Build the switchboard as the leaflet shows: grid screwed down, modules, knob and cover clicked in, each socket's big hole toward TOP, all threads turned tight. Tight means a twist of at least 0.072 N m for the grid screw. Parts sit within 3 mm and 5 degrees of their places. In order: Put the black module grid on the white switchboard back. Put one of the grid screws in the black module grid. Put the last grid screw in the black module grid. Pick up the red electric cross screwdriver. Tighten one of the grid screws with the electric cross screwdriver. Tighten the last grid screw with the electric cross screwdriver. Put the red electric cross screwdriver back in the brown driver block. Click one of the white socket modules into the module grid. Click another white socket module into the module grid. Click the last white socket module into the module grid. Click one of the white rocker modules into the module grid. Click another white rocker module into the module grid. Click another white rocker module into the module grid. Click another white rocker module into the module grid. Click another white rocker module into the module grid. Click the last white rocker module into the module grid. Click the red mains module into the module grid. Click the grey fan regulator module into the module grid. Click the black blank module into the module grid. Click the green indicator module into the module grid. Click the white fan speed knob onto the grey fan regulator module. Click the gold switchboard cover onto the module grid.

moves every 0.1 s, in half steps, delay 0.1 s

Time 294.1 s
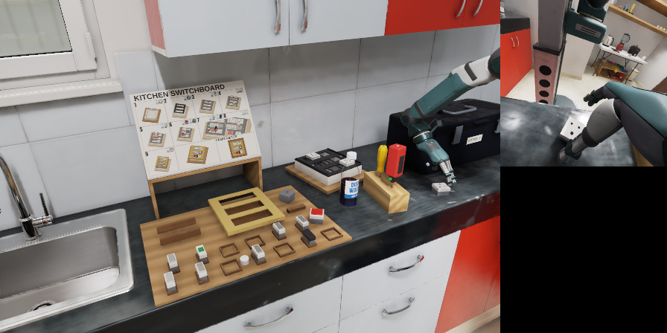C525 R666643517536593500501500400096t515488623i521604625m504605626e674540483

hold
R500498500505506496500t500516502i500488501m500488500
R498496499512512493500
R499494497519518493500t500514501i500488500m500489500
R499494497523522491500t500509499i500492499m500488500
R501492498524524492500t500509500i500490500m500488500
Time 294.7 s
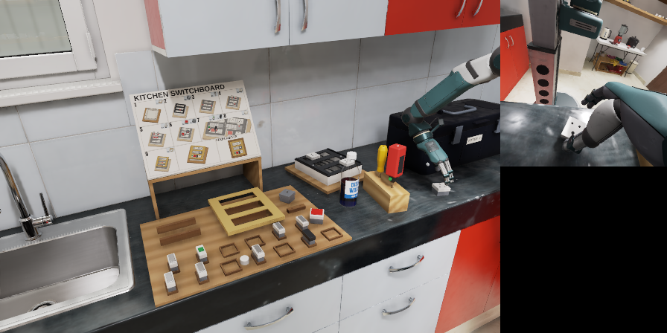C525 R665642517540592505494508400075t515503625i521592626m504595625e674537482

R500494500524526492500t500504500i500496500m500490500
R502494501524528492500t500504500i500495500
R502492501524530492500t500504500m500499500
R502492501523528494500t501519498i500488499m500495499
R500492500522528495500t500505500i500496500m500497500
